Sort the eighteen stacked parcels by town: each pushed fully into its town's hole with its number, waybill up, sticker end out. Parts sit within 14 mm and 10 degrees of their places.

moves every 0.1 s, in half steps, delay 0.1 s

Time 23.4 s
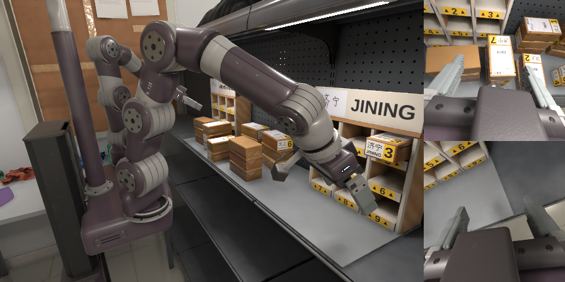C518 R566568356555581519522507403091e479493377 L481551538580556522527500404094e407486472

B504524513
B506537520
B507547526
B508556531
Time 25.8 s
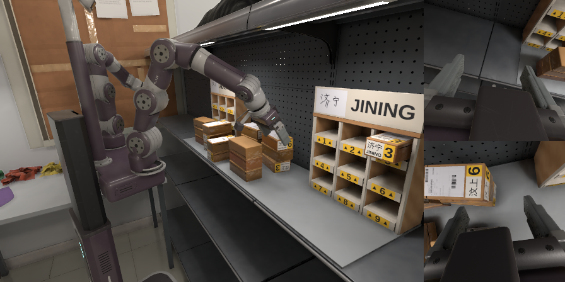C518 R555568454549581532546507411091e466493451 L428551609572556541550500413094e372486527

R518488566497456492500
R519486588496438490500
R514486603499426492500
R506490606499420494500
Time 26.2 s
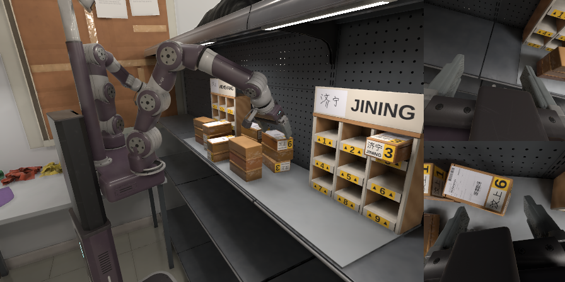C518 R558566469538580546575502434091e474497454 L428551609572556541550500413094e372486527

R495494600501416494500
R485496588501416496500
R473500568502418500500
R464504551501420504500
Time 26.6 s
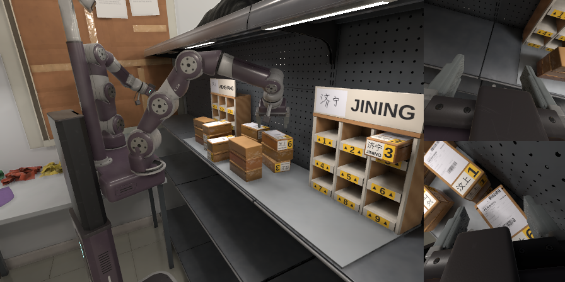C518 R557565490506580560599500490091e487506458 L428551609572556541550500413094e372486527

R469508534494426503500
R480510526492436501500
R498510525495460497500
R512510524499482494500
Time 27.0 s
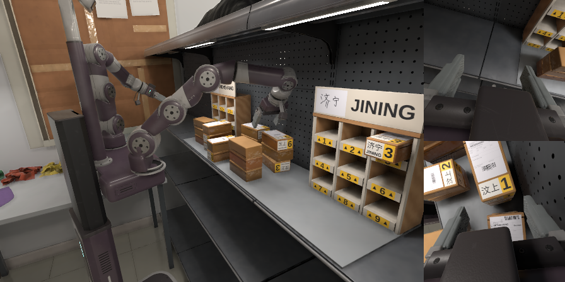C518 R552567497476582551592502539091e498518464 L428551609572556541550500413094e372486527

R511504514
hold
R498498500500500498500
hold
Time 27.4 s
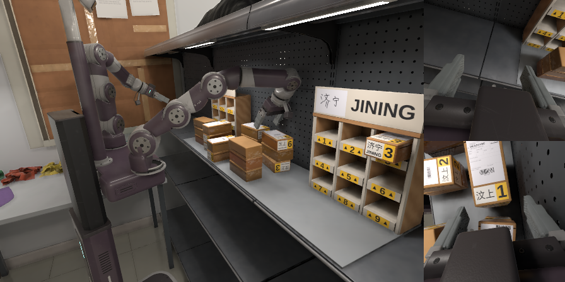C518 R554568500476583550590500543091e500520465 L428551609572556541550500413094e372486527

hold
R491506506
R484518513502500498500
R481528520
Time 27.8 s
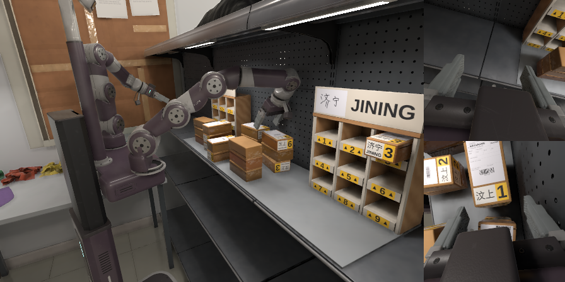C518 R553570501476583550590500543091e498518465 L429551609572556541550500413094e372486527

R482534523
R484538525
R488534522
R489526516
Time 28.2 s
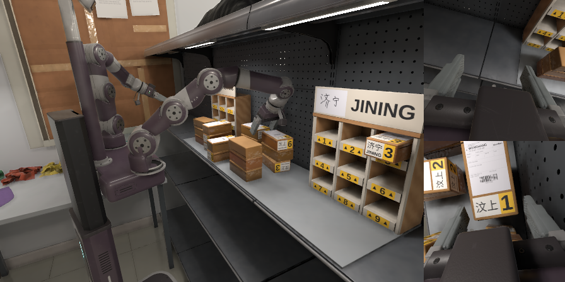C518 R550578506477583550590499544091e497517468 L428551609572556541550500413094e372486527

R492516510
hold
hold
hold
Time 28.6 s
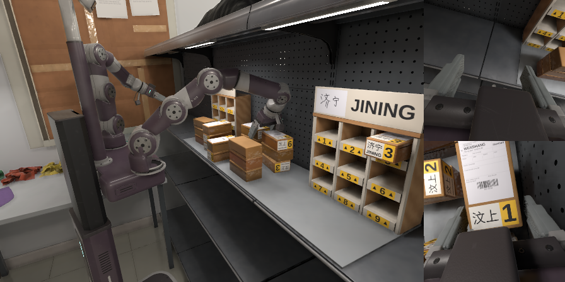C518 R549581508477583550590499544091e497517469 L428551609572556541550500413094e372486527

R498498500
hold
hold
R496498499500500500479
hold
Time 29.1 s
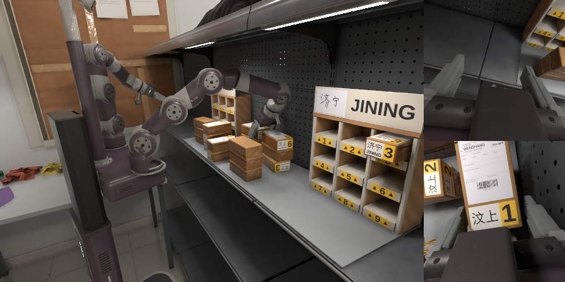C518 R549581508477583550590499544091e497517469 L428551609572556541550500413094e372486527

hold
hold
hold
R498498500500500500496
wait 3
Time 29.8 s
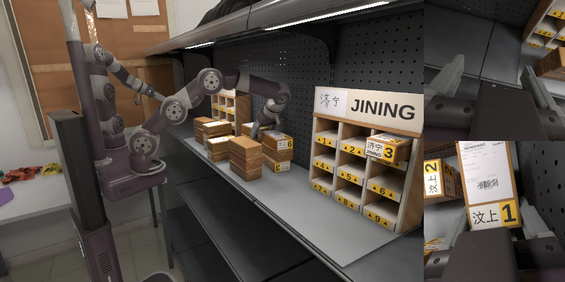C518 R549581508477583550590499544073e497517469 L428551609572556541550500413094e372486527

R498474500
R492454501502500502500
R461448511510496508500
R422454520521494517500
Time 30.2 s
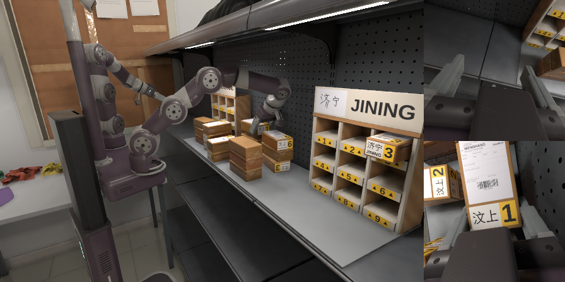C518 R546575509474581552590500544073e495514468 L429551609572556541550500413094e372486527

R389456529529492527500
R372454536536492534500
R371446543542492533500
R378436546548494528500
